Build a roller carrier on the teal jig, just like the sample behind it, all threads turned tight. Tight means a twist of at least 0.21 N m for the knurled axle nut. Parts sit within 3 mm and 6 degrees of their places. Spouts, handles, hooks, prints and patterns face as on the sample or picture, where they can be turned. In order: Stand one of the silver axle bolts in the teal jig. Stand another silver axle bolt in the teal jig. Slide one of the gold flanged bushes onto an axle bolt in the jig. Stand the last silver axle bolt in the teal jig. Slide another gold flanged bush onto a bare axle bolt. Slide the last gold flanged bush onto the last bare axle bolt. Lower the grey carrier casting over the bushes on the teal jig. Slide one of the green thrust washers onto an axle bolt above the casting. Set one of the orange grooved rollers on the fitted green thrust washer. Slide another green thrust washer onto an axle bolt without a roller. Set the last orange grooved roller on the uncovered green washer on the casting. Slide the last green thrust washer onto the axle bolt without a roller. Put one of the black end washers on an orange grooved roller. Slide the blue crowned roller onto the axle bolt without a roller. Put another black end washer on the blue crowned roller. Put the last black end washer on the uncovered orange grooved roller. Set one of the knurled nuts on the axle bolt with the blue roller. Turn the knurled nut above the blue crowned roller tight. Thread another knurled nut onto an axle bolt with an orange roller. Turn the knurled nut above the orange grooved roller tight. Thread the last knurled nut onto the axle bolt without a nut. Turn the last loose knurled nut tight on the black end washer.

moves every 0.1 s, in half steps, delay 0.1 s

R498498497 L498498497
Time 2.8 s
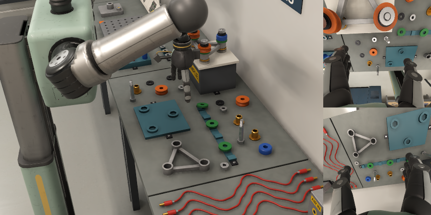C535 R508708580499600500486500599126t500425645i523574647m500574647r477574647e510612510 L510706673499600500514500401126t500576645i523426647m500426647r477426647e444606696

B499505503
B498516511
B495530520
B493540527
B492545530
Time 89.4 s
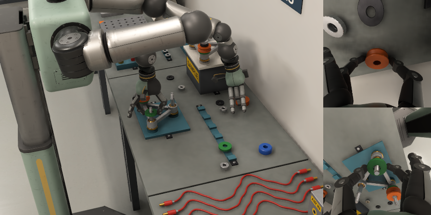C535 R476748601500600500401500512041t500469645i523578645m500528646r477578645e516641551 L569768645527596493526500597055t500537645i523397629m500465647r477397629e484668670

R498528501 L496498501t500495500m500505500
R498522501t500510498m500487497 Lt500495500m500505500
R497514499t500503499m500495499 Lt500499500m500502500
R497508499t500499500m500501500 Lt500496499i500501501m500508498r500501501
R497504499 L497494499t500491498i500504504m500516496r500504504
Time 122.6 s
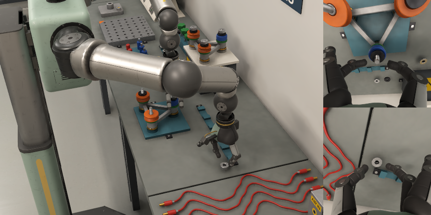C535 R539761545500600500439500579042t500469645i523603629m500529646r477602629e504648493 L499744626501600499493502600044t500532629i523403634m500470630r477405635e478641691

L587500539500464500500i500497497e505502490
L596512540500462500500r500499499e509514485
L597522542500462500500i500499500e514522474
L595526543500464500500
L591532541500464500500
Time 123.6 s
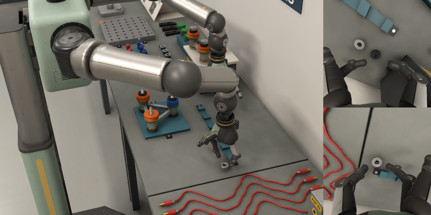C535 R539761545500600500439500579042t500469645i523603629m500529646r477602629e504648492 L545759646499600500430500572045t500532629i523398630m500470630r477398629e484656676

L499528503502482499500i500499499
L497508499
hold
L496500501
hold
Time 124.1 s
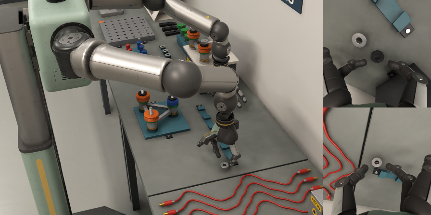C535 R539760545500600500439500579042t500469645i523603629m500529646r477602629e504648492 L547766647500600500420500560045t500532629i523397629m500470630r477398629e484662672

hold
L497508502
L496520501
L496524501
L496518501t500496500m500502500
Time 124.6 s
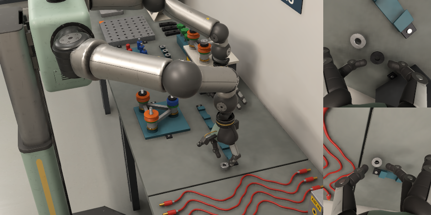C535 R539761545500600500439500579042t500469645i523603629m500529646r477602629e504648493 L547769647500600500421500561045t500532629i523397629m500470630r477398629e484663671

L497512499t500493500m500505500
L496508501
Lt500495500m500505500
Lm500505500
Lt500498500m500505500
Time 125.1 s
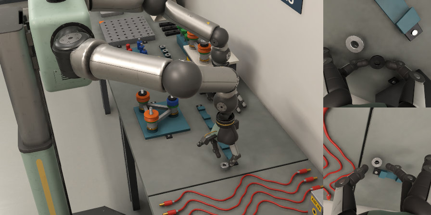C535 R539761545500600500439500579042t500469645i523603629m500529646r477602629e504648493 L547772646500600500421500561034t500526629i523397629m500475630r477398629e484666670

Lt500502500m500501500
Lt500499499i500503503m500504498r500503502
Li500506505r500506505
Lt500497498m500505498r500506505
Lt500497499
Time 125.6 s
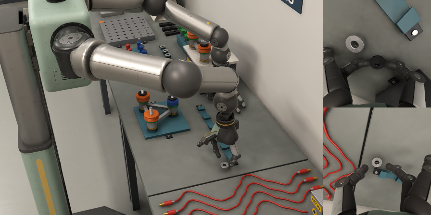C535 R539761545500600500439500579042t500469645i523603629m500529646r477602629e504648493 L547772646500600500421500561031t500526629i523400632m500477630r477401632e484666670

L497496502i500505504r500506504
L497490502t500497499i500505504r500506505
L496474501500506500500i500505504m500504499
L493452500500514500500t500496499m500505499r500504503
L486424497500524500500t500495498i500503502m500506498r500502501e500442522
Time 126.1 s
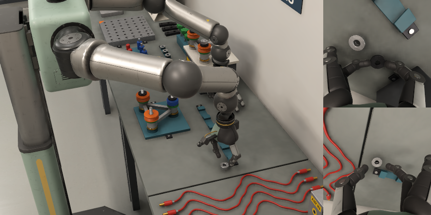C535 R539761545500600500439500579042t500469645i523603629m500529646r477602629e504648493 L547769646500600500423500563029t500525629i523406636m500478630r477407637e484664671

L477404491500532500500m500508497r500501501e499426527
Re502502506 L461404480500536500500t500494498i500503502m500509497r500503502e494428530
L443416468500536500500i500504502m500510496r500504503
L428434459500536500500t500493497i500505503m500511496r500502501
L419448453500536500500t500492497i500505503m500512495r500502501
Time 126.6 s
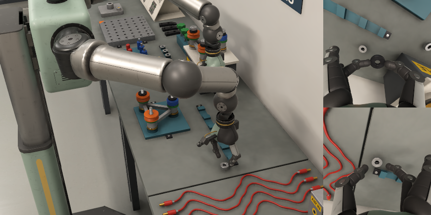C535 R539761545500600500439500579042t500469645i523603629m500529646r477602629e504648492 L537746640501600500446501584029t500525629i523411640m500479631r477411640e482646681

L412464450501536502500i500506504r500502501
L409472445501536502500i500506503r500505503e497474499
L409480445501536502500e500476493
L409484445500536500500e499460484
L406488444498536501500i500503501r500503501e501464476
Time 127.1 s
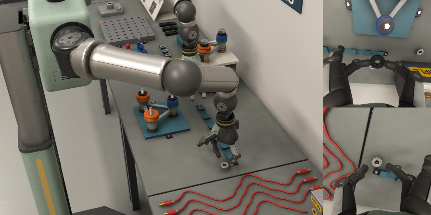C535 R539761545500600500439500579042t500469645i523603629m500529646r477602629e504648493 L514737625501600501478500597029t500525629i523419644m500479631r477415642e480637685

L407490446499536503500
L405494442499538503500r500502501
L406496444500536500500r500504502
L406502444500536500500
L410506446500536500500e514498448
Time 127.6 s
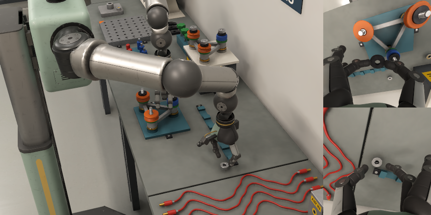C535 R539761545500600500439500579042t500469645i523603629m500529646r477602629e504648493 L489736610501600500512500599029t500525629i523421645m500479631r477420644e481632677

L432514461500536500500
L456520476500534500500
L479516490499522503500
L494508499
hold
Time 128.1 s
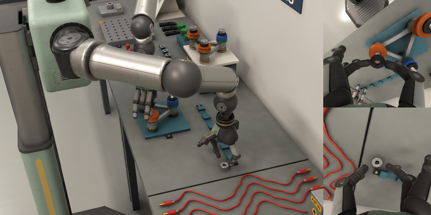C535 R539761545500600500439500579042t500469645i523603629m500529646r477602629e504648493 L476740602500600500538500592029t500525629i523421645m500479631r477421645e484633666

hold
hold
hold
hold
R497510502 L497500502
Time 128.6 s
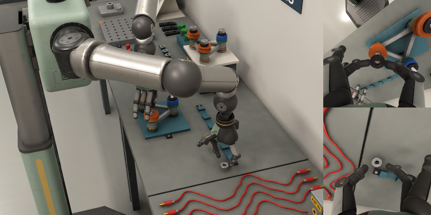C535 R539761545500600500439500579042t500469645i523603629m500529646r477602629e504648493 L476740602500600500538500593029t500525629i523421645m500479631r477421645e484634666

R496522501t500502500m500498500 L497504502498500501500
R497526499t500505500m500495500 L497508502
R498522501 L498508501
R497516502t500505500m500495500 L498510501
R498508501t500505500m500495500 L497510502
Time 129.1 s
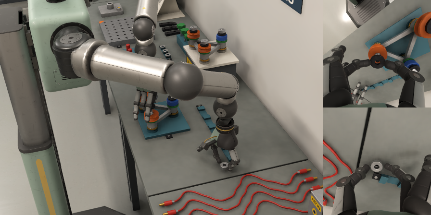C535 R539766545500600500439500579034t500473645i523603629m500524646r477602629e505651494 L476742602499600499538501593029t500525629i523421645m500479631r477421645e484635666

R497504499t500505500m500495500 L497514502
Rt500505500m500495500 L497518502
Rt500502499m500497499 L497520502
Rt500506498i500496504m500490496r500496503 L498518501t500494497m500509496r500501500
R498494501t500510497i500494505m500483494r500494505 L498514501t500498499m500503499
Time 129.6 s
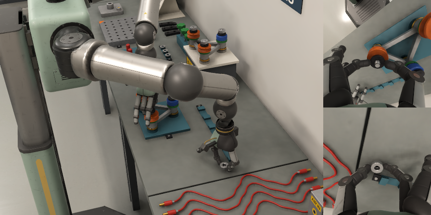C535 R539767545500600500439500579027t500477645i523603629m500521647r477602629e505652494 L476747602499600500538501593029t500525629i523421645m500479631r477421645e485638666

R498488501t500511496i500494505m500483493r500494505 L498508501t500501500m500499500r500499500
R497476502500494500500t500512496i500494505m500483494r500494505 L496502501500500500500r500499500
R497466502500486500500i500494505m500483494r500494505 L496498501t500502500m500499500
R498458504499476498500i500493505r500493505 Lt500502500m500498500
R496456505499468498500i500494504r500493504 Lt500503500i500492496m500496500r500492496
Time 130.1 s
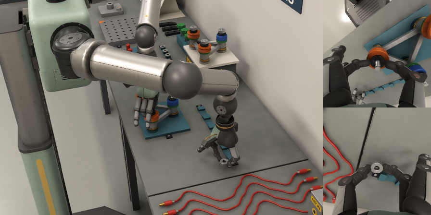C535 R539762545500600500433500574025t500477645i523594636m500520646r477593637e505650493 L476748602499600500538501593031t500526629i523421645m500478631r477421645e485640665

R495454508500462500500r500493504 L498496501t500506500i500484491m500493500r500487492
R494456509500462500500i500495503r500493504 L498492501i500484490m500493500r500483489
R492458513500464500500i500495503r500493504 L497478502i500485490r500485489
R488460515498464501500 L498462504i500490493r500489492
R487460520498464501500i500496502r500495502 L500454512500496500500i500493495r500493495
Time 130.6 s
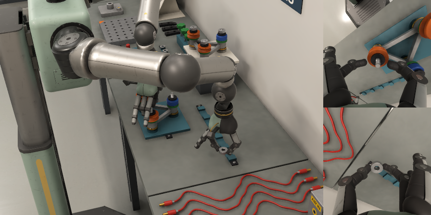C535 R538751547500600500412500547025t500477645i523586642m500520646r477583643e503643492 L476745602499600500538501593044t500531629i523402633m500470631r477403634e485639666

R486462523500464500500 L502454525500490500500r500496497
R484468527499464498500e505476516 L511466553500488500500e481470555
R482472531499464498500i500497501r500499501 L518478579500486500500i500499499e473476580
R482472535500464500500 L522488596500486500500e466484591
R482476535500464500500i500497501 L522494600500486500500
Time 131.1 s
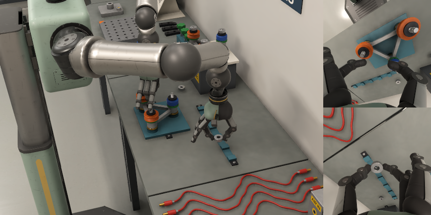C535 R534742554500600500401500514025t500477645i523581644m500520646r477579645e504637495 L479736615499600499528501596045t500532629i523398630m500469631r477398630e481631678

R480480535500464500500i500497501r500499500 L522498600502486499500
R479482533500464500500 L521502598502486499500
R480482535500462500500 L523504597500486500500
R481484536500464500500 L524504599500486500500
R477486539498464501500 L523506602502486499500e445502567
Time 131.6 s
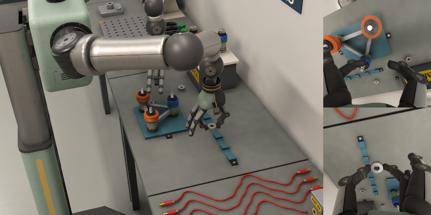C535 R530737563500600500402500479025t500477645i523578645m500520646r477577645e506633500 L486737642499600499515501599045t500532629i523398629m500469631r477398630e468631703

R477488539498464501500 L522506600502486499500e447502558
R479488537500464500500 L523506597501486497500e447506554
R479490537502464499500 L523510597502486499500e449510550
R478492536500464500500 L523512597502486499500e456512538
R478492536500464500500 L523514595502486499500e461512532
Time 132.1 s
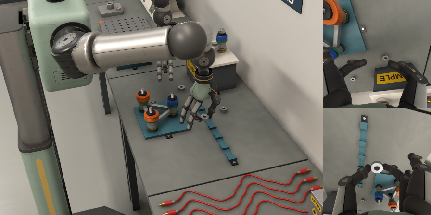C535 R524735573500600500415500447025t500477645i523578645m500520646r477578645e509630508 L492739669499600500502501600045t500532629i523398629m500469631r477398630e452632719

R481492536500464500500 L521520591500486500500e469514525
R479492537500462500500 L519528583500486500500
R479492537500464500500 L514532558502486499500
R479494537502464499500e506488539 L507532529502486499500
R480494535502464499500 L500520512
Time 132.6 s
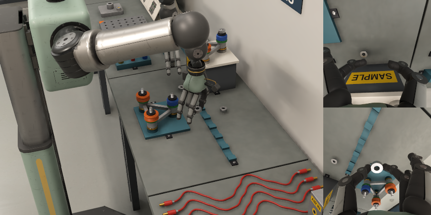C535 R519733584500600500438500421025t500477645i523578645m500520646r477578645e511628517 L498747690500600500489500599045t500532629i523398629m500469631r477398630e444637726

R479494533500464500500 L498504501
R478496536500464500500 L498498497
R478496536500464500500
R478496536500462500500
R480496535500464500500
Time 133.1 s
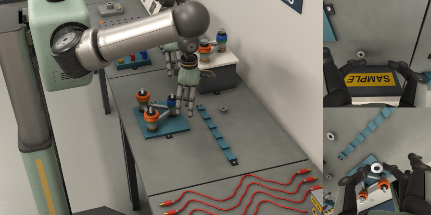C535 R513732594500600500469500405025t500477645i523578645m500520646r477578645e512625528 L498748691500600500487500599045t500532629i523398629m500469631r477398630e444638726

R480496535500464500500
R479496537500464500500
R479496537500464500500
R478498536502464499500
R480498535502464499500e494488542
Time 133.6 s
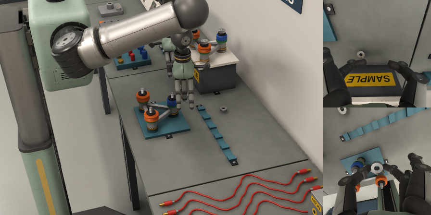C535 R508732605500600500503500400025t500477645i523578645m500520646r477578645e513623539 L498748691500600500487500599045t500532629i523398629m500469631r477398630e444638726

R478498536500464500500e493490545
R480498535500464500500
R478500536500462500500
R480500535500464500500
R480500535500464500500
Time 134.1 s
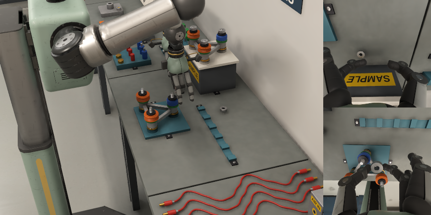C535 R502732615500600500538500407025t500477645i523578645m500520646r477578645e511622550 L498748691500600500487500599045t500532629i523398629m500469631r477398630e444638726

R480502535502464499500
R479506533502464499500
R482512528500464500500
R487516520500466500500
R492512510500480500500
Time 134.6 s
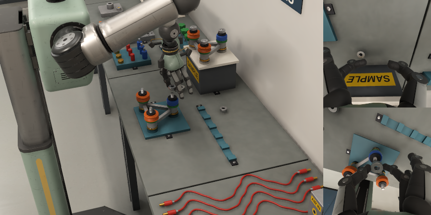C535 R498734624500600500567500426025t500477645i523578645m500520646r477578645e509622561 L498748691500600500487500599045t500532629i523398629m500469631r477398630e444638726

hold
hold
hold
hold
hold
L499498496
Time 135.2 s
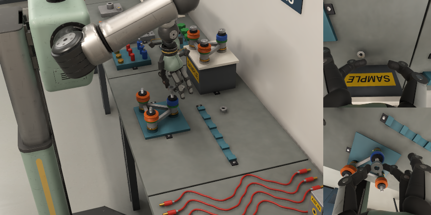C535 R497735625500600500571500429025t500477645i523578645m500520646r477578645e508622563 L498748691500600500487500599045t500532629i523398629m500469631r477398630e444638726

R499498496
R498498494500498500500
hold
L498498497
R499498498
R499500498
hold
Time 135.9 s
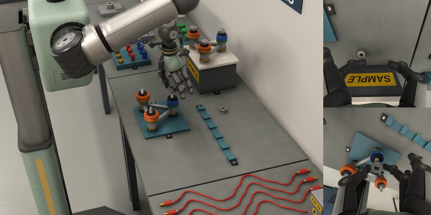C535 R497735625500600500571500430025t500477645i523578645m500520646r477578645e508622563 L498748691500600500487500599045t500532629i523398629m500469631r477398630e445638726

R498502497
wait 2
R499498498
hold
Lt500501502m500498502
Lt500510510m500489509
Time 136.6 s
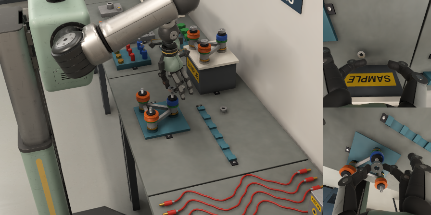C535 R497736625500600500571500430025t500477645i523578645m500520646r477578645e508623563 L498748691500600500487500599045t500532629i523398629m500469631r477398630e445638726

Lt500526516m500474515
Lt500535514m500468513
Lt500530507m500473507
Lt500519501m500481501
Lt500511499
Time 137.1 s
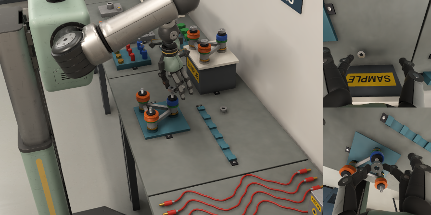C535 R497736625500600500571500430025t500477645i523578645m500520646r477578645e508623563 L498748691500600500487500599118t500568646i523398629m500432647r477398630e445638726

hold
hold
R498502497
R497508499t500513496m500482494
R497510499
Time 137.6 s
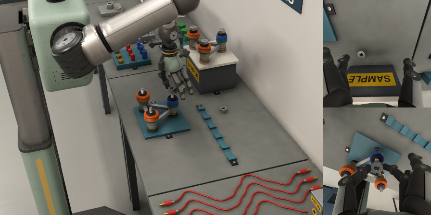C535 R497737625500600500571500430025t500477645i523578645m500520646r477578645e509623563 L498748691500600500487500599126t500576645i523398629m500426647r477398630e445638726

R499508498
R498508497
R498510497
R498512497
R501512497
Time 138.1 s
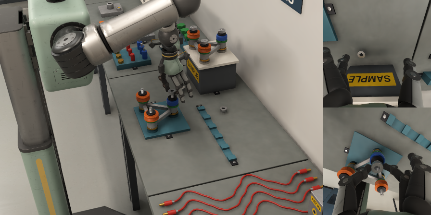C535 R497740625500600500571500430025t500478644i523578645m500520646r477578645e509625564 L498748691500600500487500599126t500576645i523398629m500426647r477398630e445638726

R501508497
R498506497502508499500
R498504497502546499500
R498502497500584500500e508522495
R498502497501602502500
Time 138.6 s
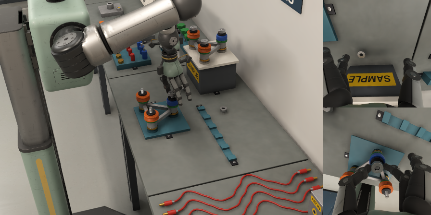C535 R497742625500600500554500416024t500478644i523578645m500520646r477578645e510628564 L498748691500600500487500599126t500576645i523398629m500426647r477398630e445638726

R498502497501608502500
R498502497500608500500
R498502497500606500500
R496502498500608500500e509528492
R496502498501606502500
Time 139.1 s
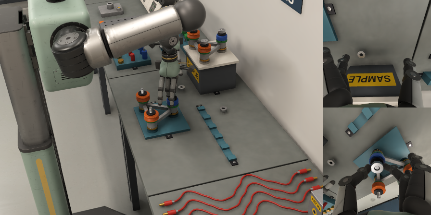C535 R497742625500600500459500409024t500478644i523578645m500520646r477578645e513635561 L498748691500600500487500599126t500576645i523398629m500426647r477398630e445638726

R496502498501608502500
R496502498502608499500e502506499
R496502498500606500500e499498503
R494502499500606500500e501506502
R497502499500608500500e501504502
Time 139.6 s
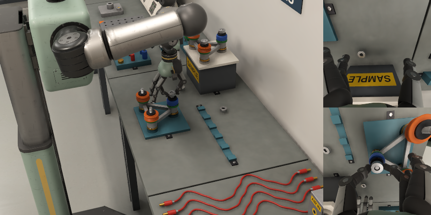C535 R497742625500600500401500484024t500478644i523578645m500520646r477578645e513639560 L498748691500600500487500599126t500576645i523398629m500426647r477398630e445638726

R497502499501608502500e502506499
R497502499501608502500e499502503
R499502498501606502500e499502503
R499502498502606499500e499504503
R499502498502606499500e500500500
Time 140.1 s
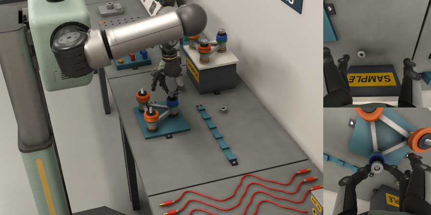C535 R497742625500600500433500574024t500478644i523578645m500520646r477578645e513639561 L498748691500600500487500599126t500576645i523398629m500426647r477398630e445638726

R497502499501608502500
R499502498501608502500e499502503
R499502498501608502500e500498500
R499502498502606499500t500509497m500486495
R501502497502606499500t500503499m500495499e504522495
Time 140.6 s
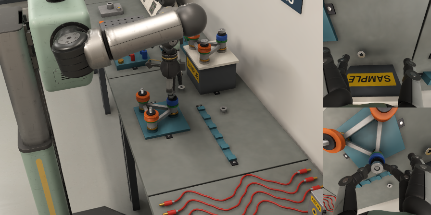C535 R497742625500600500527500596024t500478644i523578645m500520646r477578645e513639561 L498748691500600500487500599126t500576645i523398629m500426647r477398630e445638726

R499502498501592502500t500499500m500501500e502508499
R499502498501518502500e495482508
R497500499500436500500m500501500
R497498499499398498500t500499500m500501500e492468513
R499498498499390498500t500497500m500503500
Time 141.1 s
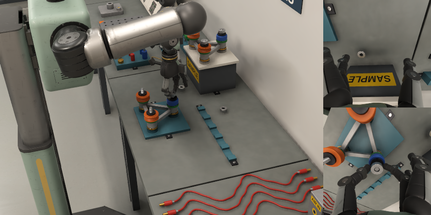C535 R497742626500600500540500592028t500476645i523578645m500522647r477578645e513638561 L498749691500600500487500599126t500576645i523398629m500426647r477398630e445638726

R498498497500388500500t500496500m500504500
R496498498500390500500t500496500
R498496497500390500500i500502499r500502499
R498498497500390500500t500499500i500512494m500501500r500512494
R496498498500390500500i500517491m500501500r500514492
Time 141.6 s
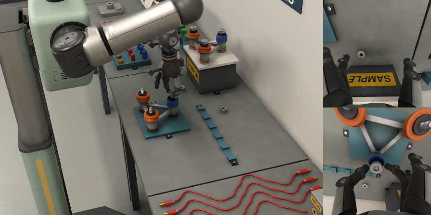C535 R497742625500600500441500581036t500472645i523579644m500525647r477579645e511631563 L498748691500600500487500599126t500576645i523398629m500426647r477398630e445638726

R495498496499390498500i500514492r500514492e487470513
R498496497499388498500i500512491r500513491
R499498496499390498500i500509493r500511492e484470515
R499498496500390500500i500507494r500508494
R499498496500390500500
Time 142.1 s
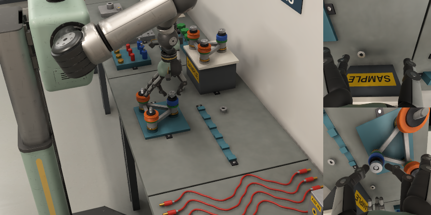C535 R497742625500600500400500490037t500471645i523600631m500526647r477600632e507623567 L498748691500600500487500599126t500576645i523398629m500426647r477398630e445638726

R498498497500390500500i500501499e481472519
R498498497499392498500i500504497r500501499
R501498497499388498500i500504496
R501500497500390500500i500502498r500502498e496496505
R501498497500390500500e502502499
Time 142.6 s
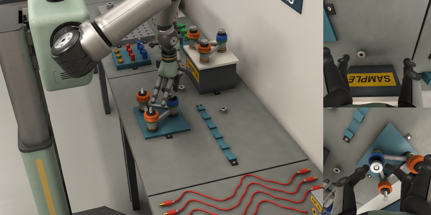C535 R497742625500600500459500409037t500471645i523602629m500526647r477601631e502615571 L498748691500600500487500599126t500576645i523398629m500426647r477398630e445638726

R501498497500392500500e502504499
R501498497499392498500e498498501
R499498498499390498500e503504498
R499498498500390500500e501504502
R499500498500390500500t500502500m500498500r500502498e503506501
